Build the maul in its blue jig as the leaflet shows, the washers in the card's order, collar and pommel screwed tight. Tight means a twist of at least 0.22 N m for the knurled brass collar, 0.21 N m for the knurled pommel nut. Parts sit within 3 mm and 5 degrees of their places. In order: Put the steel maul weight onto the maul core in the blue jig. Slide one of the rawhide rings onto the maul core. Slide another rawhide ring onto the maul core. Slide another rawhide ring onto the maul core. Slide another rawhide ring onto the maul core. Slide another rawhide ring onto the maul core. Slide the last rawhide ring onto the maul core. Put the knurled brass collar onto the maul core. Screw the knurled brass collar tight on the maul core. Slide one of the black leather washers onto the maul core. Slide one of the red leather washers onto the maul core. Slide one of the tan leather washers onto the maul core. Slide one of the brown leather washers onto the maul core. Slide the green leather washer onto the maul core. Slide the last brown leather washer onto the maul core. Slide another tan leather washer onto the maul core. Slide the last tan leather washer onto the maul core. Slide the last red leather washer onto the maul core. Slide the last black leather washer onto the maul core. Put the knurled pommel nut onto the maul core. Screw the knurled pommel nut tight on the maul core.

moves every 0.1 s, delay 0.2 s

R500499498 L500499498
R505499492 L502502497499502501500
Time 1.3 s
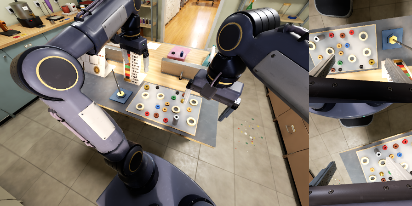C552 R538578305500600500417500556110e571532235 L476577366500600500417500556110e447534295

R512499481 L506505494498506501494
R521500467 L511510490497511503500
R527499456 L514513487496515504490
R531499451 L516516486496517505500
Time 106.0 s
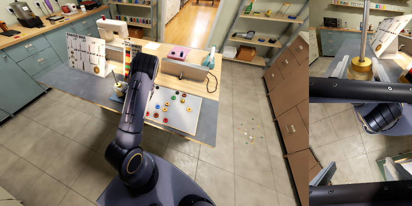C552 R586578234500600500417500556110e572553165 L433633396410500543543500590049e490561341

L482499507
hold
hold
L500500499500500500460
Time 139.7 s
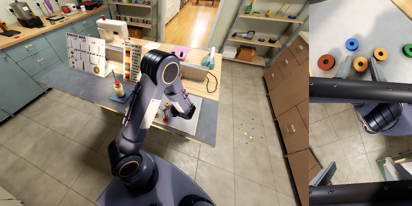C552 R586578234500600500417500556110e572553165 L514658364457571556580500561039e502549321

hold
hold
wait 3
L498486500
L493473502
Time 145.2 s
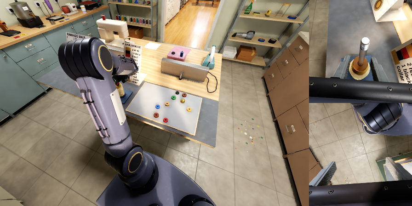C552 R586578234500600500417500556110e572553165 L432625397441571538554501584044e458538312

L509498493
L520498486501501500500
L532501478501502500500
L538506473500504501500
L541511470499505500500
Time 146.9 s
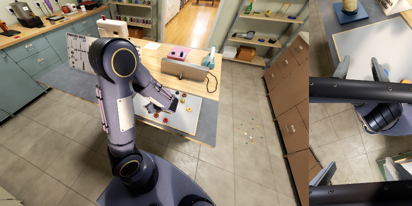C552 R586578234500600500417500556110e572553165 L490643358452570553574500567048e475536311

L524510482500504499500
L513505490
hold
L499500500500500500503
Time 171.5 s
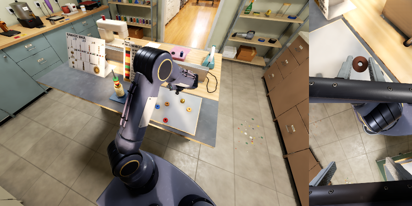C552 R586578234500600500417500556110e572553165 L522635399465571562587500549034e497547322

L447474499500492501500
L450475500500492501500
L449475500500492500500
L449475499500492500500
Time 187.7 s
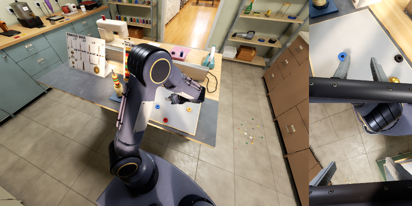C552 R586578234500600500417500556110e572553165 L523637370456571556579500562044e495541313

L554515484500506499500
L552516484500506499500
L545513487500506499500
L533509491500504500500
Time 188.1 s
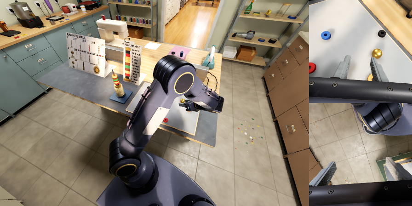C552 R586578234500600500417500556110e572553165 L547644364461571559584500554044e511549313

L518504495
L505502498500501499500
hold
L498499500
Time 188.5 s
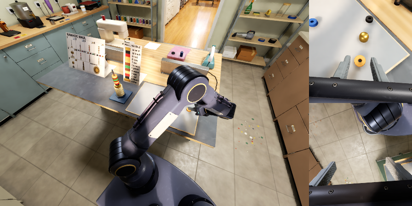C552 R586578234500600500417500556110e571553165 L559647361464571561586500550044e521555311

hold
hold
L498499500
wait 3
L496505504
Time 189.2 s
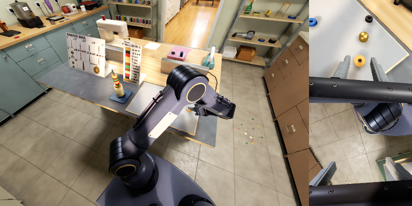C552 R586578234500600500417500556110e572553165 L559647361465571561587500550044e521555311

L493511508
L492517510
L493519508500501500495
L495519505
L497515502500500500500
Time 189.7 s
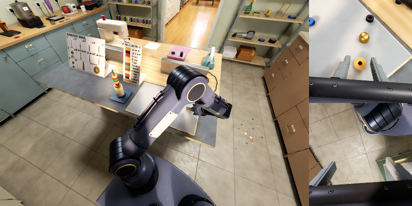C552 R586578234500600500417500556110e572553165 L557651364465571561587500550044e522557313

L499509500500500500505
hold
hold
L499499500500500500461
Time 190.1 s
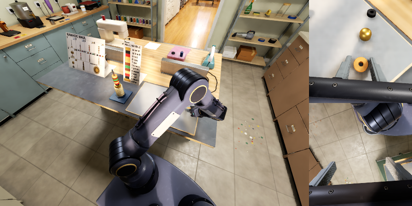C552 R586578234500600500417500556110e571553165 L556658365465571561587500550039e524560314

hold
hold
hold
hold
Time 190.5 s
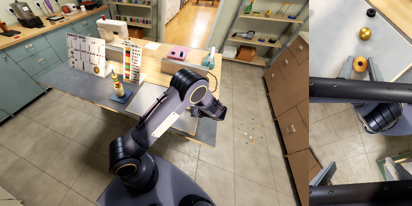C552 R586578234500600500417500556110e571553165 L556658365465571561587501550031e524560314

hold
L496487500
L491474501501499500500
L477468505500497500500
L461469510500496500500
L451472514500495500500
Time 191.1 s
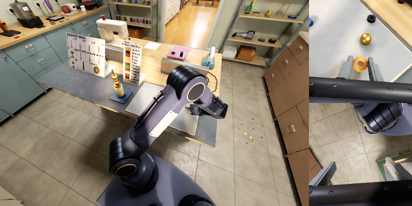C552 R586578234500600500417500556110e571553165 L554651366464570561586500550031e521557314

L447473514500494500500
L446475514500493500500
L447475514500494500500
L447475514500494500500
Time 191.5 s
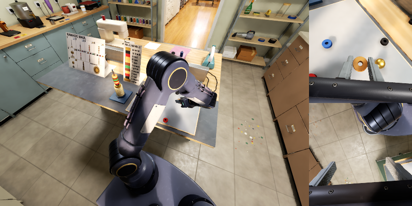C552 R586578234500600500417500556110e572553165 L534640371460571558583500556031e507547314

L448475513500494501500
L448475513500494501500
L447474514500494500500
L447475514500494500500
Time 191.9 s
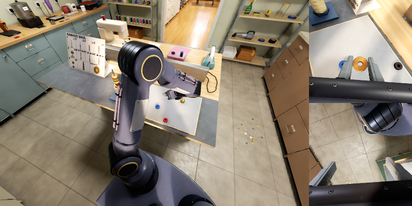C552 R586578234500600500417500556110e572553165 L513630376455571555578500563031e490540313

L448475513501494500500
L449475513501494500500
L449475513500494500500
L449476513500495501500
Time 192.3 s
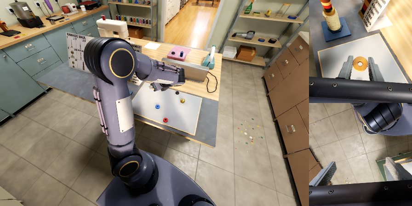C552 R586578234500600500417500556110e572553165 L491620382451571551572500569031e473535309

L448475514500494501500
L449475513500494500500
L448474514500494500500
L448475513501495500500
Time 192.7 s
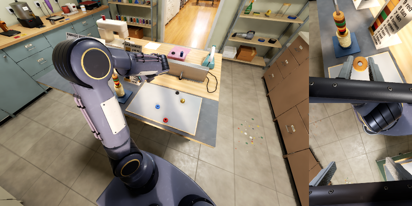C552 R586578234500600500417500556110e572553165 L471610387447571546566500575031e461534304

L450477513501495500500
L448479514500494500500
L447484514500494501500
L455492511500495501500
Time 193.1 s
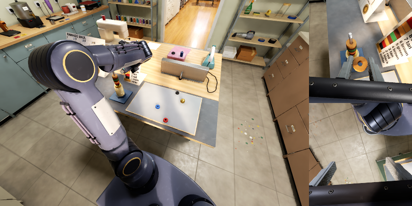C552 R586578234500600500417500556110e572553165 L449600393444571542560500580031e453534300

L465498508501496500500
L481500505501498500500
hold
hold
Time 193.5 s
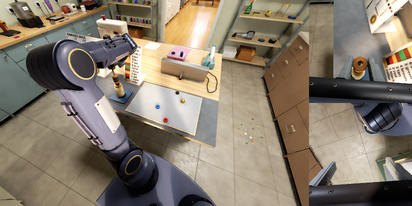C552 R586578234500600500417500556110e572553165 L432597397441571538554500584031e452534300

hold
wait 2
L501501499
hold
L501500499
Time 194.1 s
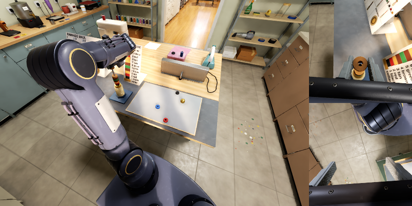C552 R586578234500600500417500556110e572553165 L432597397440570539554500584031e452534301

hold
hold
L500500500
L500502500
L499506500
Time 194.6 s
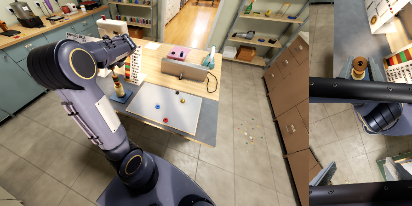C552 R586578234500600500417500556110e572553165 L432598397440570539554500584031e452534301

L499511499
L500519499
L500525499
L500525499
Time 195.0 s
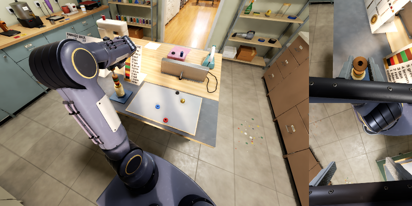C552 R586578234500600500417500556110e572553165 L432600397440570539554500584031e453535302

L500520499500500500515
L500510499500500500512
L500503499
hold
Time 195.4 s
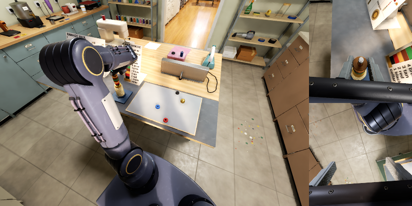C552 R586578234500600500417500556110e572553165 L432610397440570539554500584031e455535305

hold
hold
hold
hold
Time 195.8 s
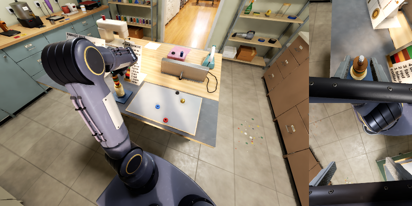C552 R586578234500600500417500556110e572553165 L432611397440570539554500584043e456535305

hold
hold
L499499499
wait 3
L511498493
L523499484
L535504476500502500500
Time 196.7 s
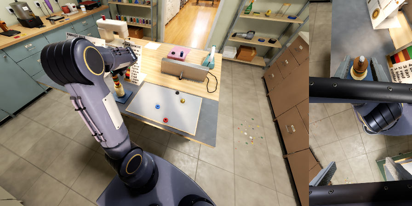C552 R586578234500600500417500556110e572553165 L432611397440570539554500584043e455535305

L541511471500504500500
L544517469500506500500
L544520468500506499500
L543521469499506499500
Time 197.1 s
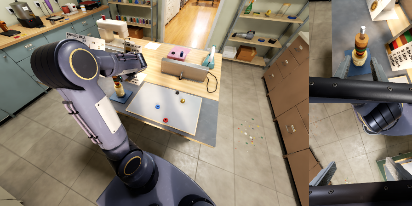C552 R586578234500600500417500556110e572553165 L447614387442570541558500582043e454534301

L545522468499506500500
L544522469499506500500
L544522469500506500500
L544522469500506500500
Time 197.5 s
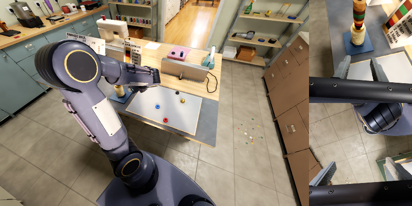C552 R586578234500600500417500556110e572553165 L466622375446570546565500576043e455534301

L544522468500506500503e531499508
L544521469499506499500e535500506
L545521469499506499500
L544521469499506499500
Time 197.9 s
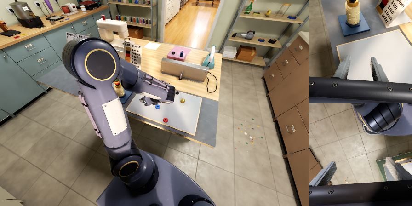C552 R586578234500600500417500556110e572553165 L484632362450570551571500570043e465534305

L544522468499507500496
L544522468500507500500
L542521470500506499495
L537518474499505499500
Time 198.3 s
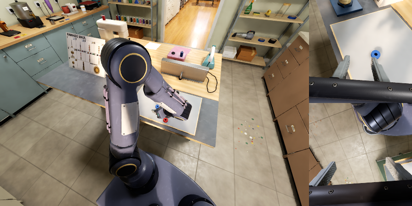C552 R586578234500600500417500556110e572553165 L503640349455570555578501563045e482535307

L527513481499504499500
L515507489
hold
L499500500
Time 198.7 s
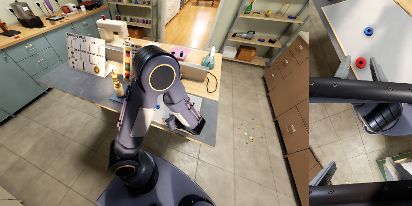C552 R586578234500600500417500556110e572553165 L517647340459571558582500558041e498539306

L499500501500500500500
hold
L499501501
L496505504
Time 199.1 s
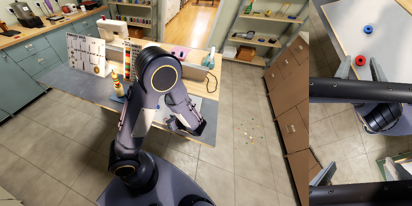C552 R586578234500600500417500556110e572553165 L517647339459571558582500558041e500540306

L494511508
L493516510
L494519509500500500496
L495518506
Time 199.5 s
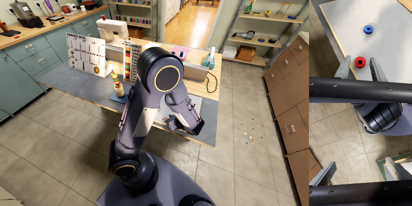C552 R586578234500600500417500556110e572553165 L516651342459571558582500558041e501541307

L497516502
L498510500
hold
L499500500
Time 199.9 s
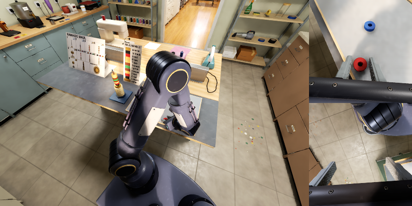C552 R586578234500600500417500556110e572553165 L515658344459571558582500558037e506544310

L499499500500500500463
hold
hold
hold
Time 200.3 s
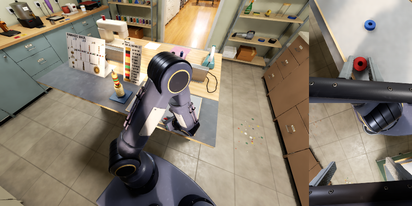C552 R586578234500600500417500556110e572553165 L514658344459571558582500558030e507545310

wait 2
L498487501
L494474503
L482467511500498500500
L469467520500496500500
L461467526500494500500
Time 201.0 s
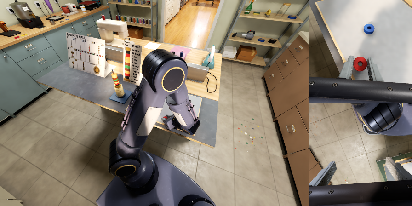C552 R586578234500600500417500556110e571553165 L514653344459571558582500558030e502542309

L458468527500494500500
L458469527500495500500
L458469527501495500500
L459469526501494501500
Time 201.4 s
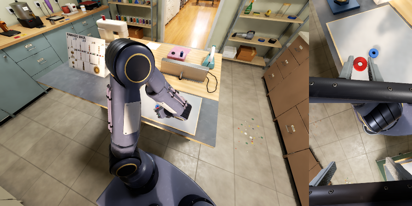C552 R586578234500600500417500556110e572553165 L500640353455571554578500563030e481535308

L459469527501494501500
L460470527500495500500
L458470527500495500500
L459470526501494500500
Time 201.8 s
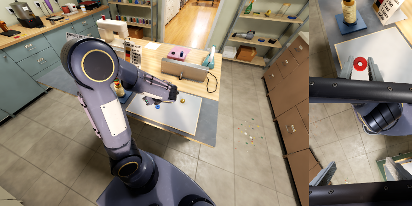C552 R586578234500600500417500556110e572553165 L483627364451571551572500569030e463533303

L460470526501494501500
L460469527500495501500
L460470527500495500500
L459469527501494500500
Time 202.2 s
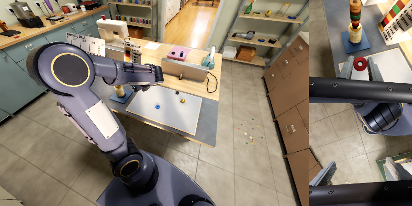C552 R586578234500600500417500556110e572553165 L464613377447571546566501575030e450534297

L460471526501495500500
L459475527501495500500
L457480528500494500500
L463490524500495501500
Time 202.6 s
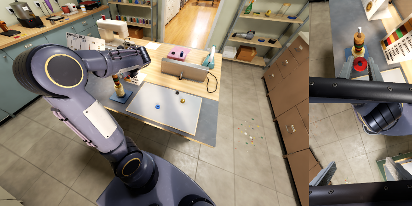C552 R586578234500600500417500556110e572553165 L449603387444571543561500579030e449534296

L471497519501496501500
L485500510
hold
L500500500
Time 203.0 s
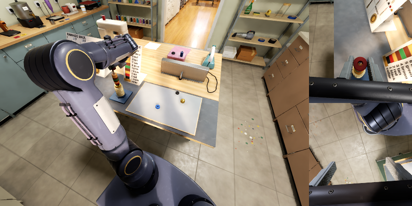C552 R586578234500600500417500556110e572553165 L433598396441571538555500584030e452534300

L500500499
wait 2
L500501499
L500503499
L500506499
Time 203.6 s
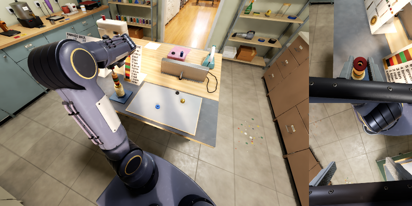C552 R586578234500600500417500556110e572553165 L432598397440570539554500584030e453534301

L500510499
L500515499
L500519499
L500518499
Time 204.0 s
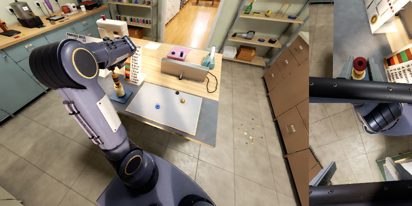C552 R586578234500600500417500556110e572553165 L432600397440570539554500584030e453534302

L500515499500500500514
L500509499499500499512
hold
L500499499500500500500
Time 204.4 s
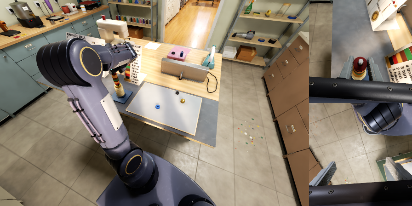C552 R586578234500600500417500556110e572553165 L432607397440570539554500584030e455535304

hold
hold
hold
hold
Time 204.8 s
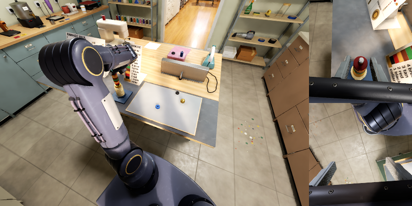C552 R586578234500600500417500556110e572553165 L432608397440571538554500584042e455535304

hold
L511499493
L523499486
L538502483500501500500
L546506486500503500500
L552513493500504500500
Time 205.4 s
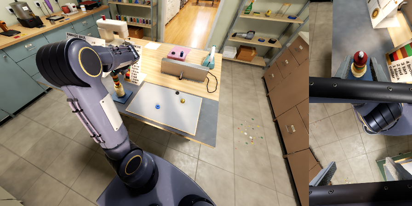C552 R586578234500600500417500556110e572553165 L437608395441571538554500584042e455535303

L552518500500505500500
L554522504500505500500e532503518
L553521504500506500503e535504517
L554521504500506500500
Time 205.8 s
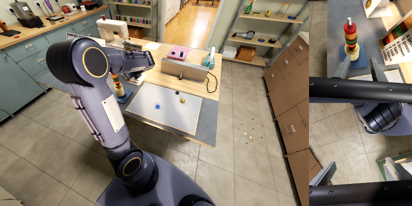C552 R586578234500600500417500556110e572553165 L459614392443570542560500580042e463535308

L553521504500506499500
L554522505499506499500
L554521504499506499503
L553521504500506500495
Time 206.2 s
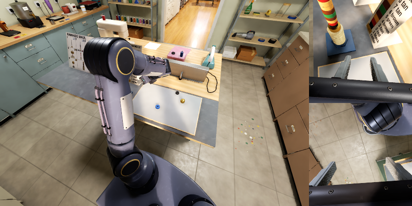C552 R586578234500600500417500556110e572553165 L479622394446570546565500576042e474537313

L553521504501506500500
L553520504500506500500
L552520504500506499500
L553521504500506499500
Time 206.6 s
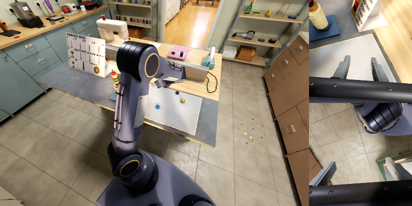C552 R586578234500600500417500556110e572553165 L504632396450570551572501570040e493545321

L553521504500506499500
L553520504500506500500
L551520504500506500503
L543517503500505499500
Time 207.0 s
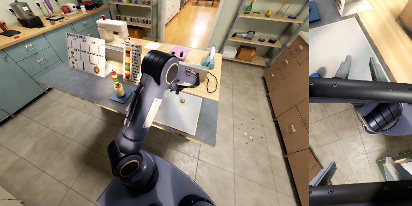C552 R586578234500600500417500556110e572553165 L523640398454571554576500564040e504552324

L532513502500504499500
L517507501
L505502500501501500496
hold
